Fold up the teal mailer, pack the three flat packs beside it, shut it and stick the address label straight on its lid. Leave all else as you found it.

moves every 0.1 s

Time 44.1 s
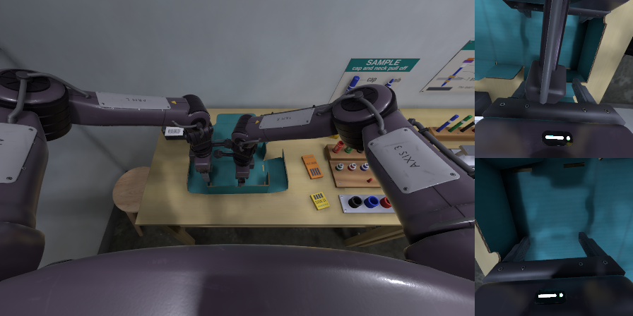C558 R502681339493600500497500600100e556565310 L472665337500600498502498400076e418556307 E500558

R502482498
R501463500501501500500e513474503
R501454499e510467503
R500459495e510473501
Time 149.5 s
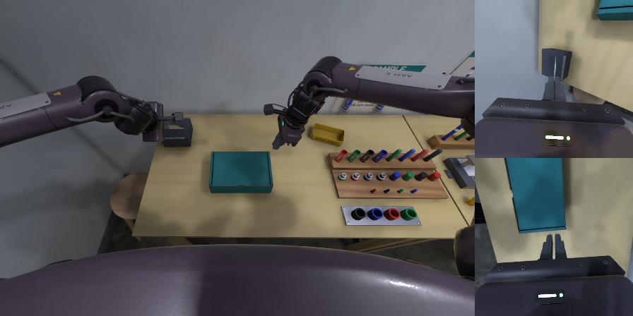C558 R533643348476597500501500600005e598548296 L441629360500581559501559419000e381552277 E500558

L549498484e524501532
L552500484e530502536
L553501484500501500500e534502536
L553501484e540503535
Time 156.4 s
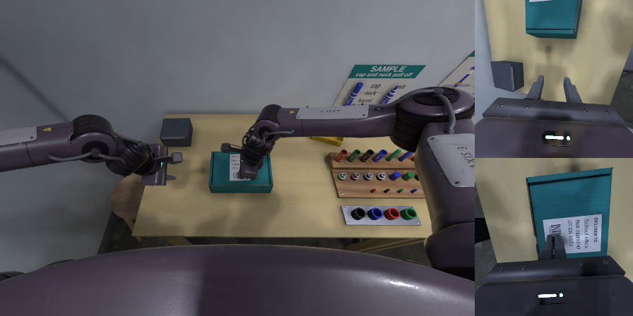C558 R502664330476597501501500600004e580563304 L447643324516593534500535406040e376547269 E500558

R501509499
hold
hold
hold
hold
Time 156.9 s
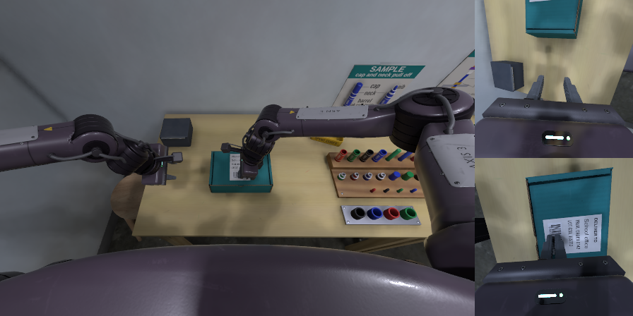C558 R502664330476597501501499600004e580563305 L447643325516593534500535406040e376547270 E500558

hold
hold
L501500501
hold
L501500501
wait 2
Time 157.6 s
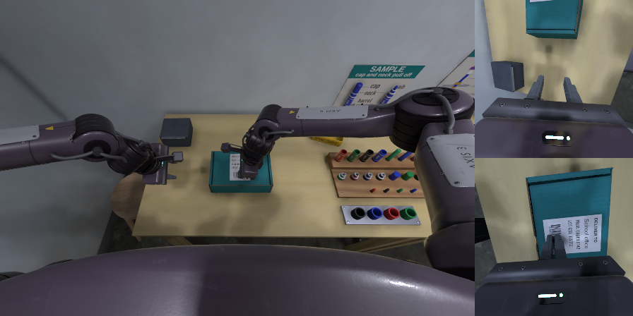C558 R502664330476597501501500600004e580563305 L448643325516593534500535406040e376547270 E500558

hold
R500494499 L501499500500500500540
R501479499
R503465499
R508462496500500500540
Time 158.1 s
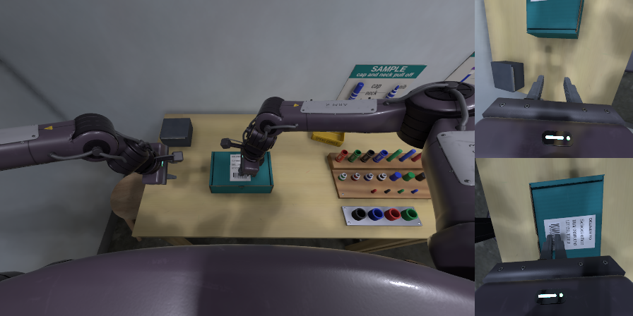C558 R503656329476597500501500600005e583559303 L448643324516593534500534406040e376547268 E500558

R515467494500500499540
R522475493500500499540e518484493
R530484493500500499540e521486491
R537490491500500498540
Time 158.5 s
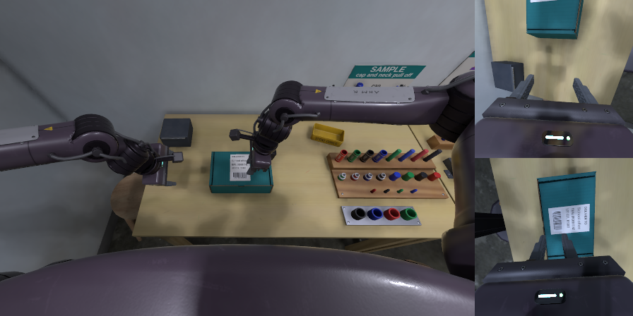C558 R512645327478597501501500600039e592552300 L448643325516593534500535406080e376547269 E500558

R544494489500500498540
R549495488500500498535
R551495487500500498500
R550495487500500498500
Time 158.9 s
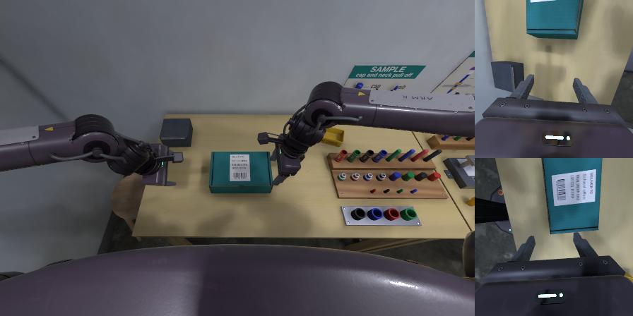C558 R532643322480598501501499600080e607550289 L448643324516593534500534406080e376547269 E500558

R549496487499500497500e528492471
R546496488
R537496491500500498500
R528497493
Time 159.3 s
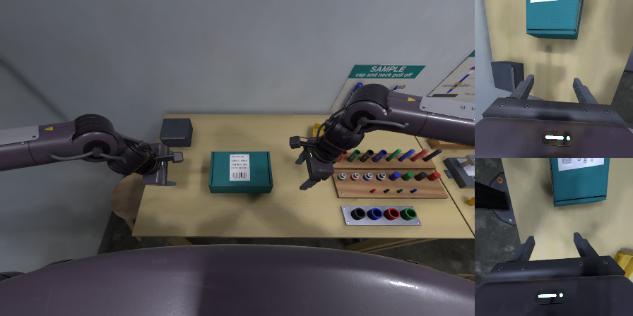C558 R551641318483599500502500600080e618547275 L448643325516593534500534406080e376547269 E500558

R515498495
L499500499
hold
hold
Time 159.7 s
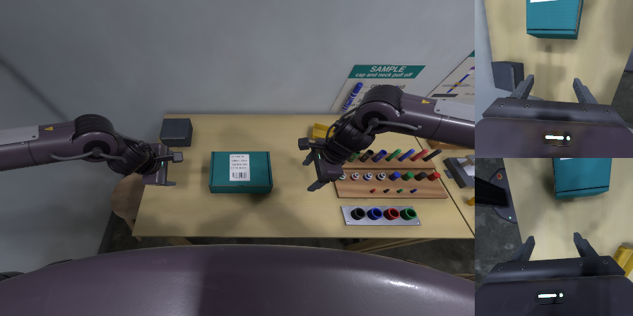C558 R555640317484599500501500600080e620547272 L447643325516593534500535406080e376547269 E500558

R500500499
hold
L500499497
hold
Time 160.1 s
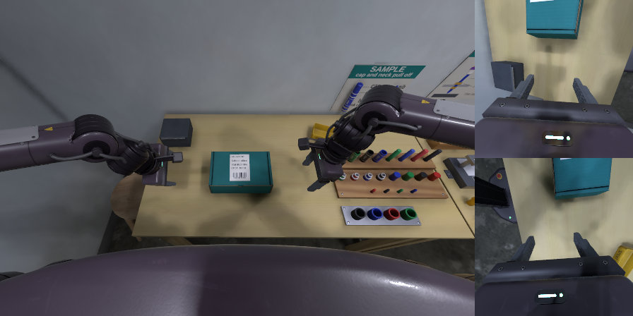C558 R555640317484599500501500600080e620547272 L448643325516593534500534406080e376547269 E500558

hold
L500500499
hold
hold
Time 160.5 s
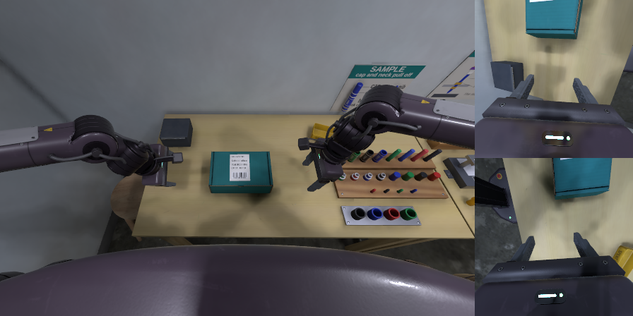C558 R555640317484599500502500600080e620547272 L448643324516593534500534406080e376547269 E500558

hold
hold
hold
hold
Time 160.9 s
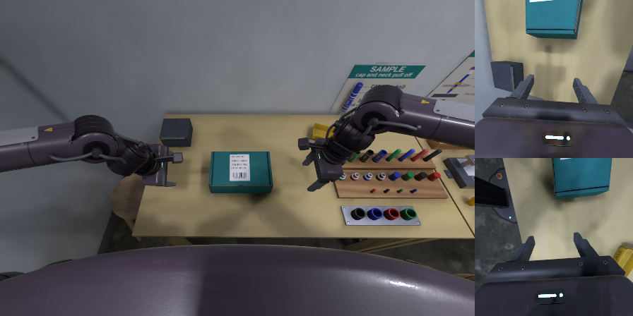C558 R555640317484599500502500600080e620547272 L448643324516593534500534406080e376547269 E500558

done
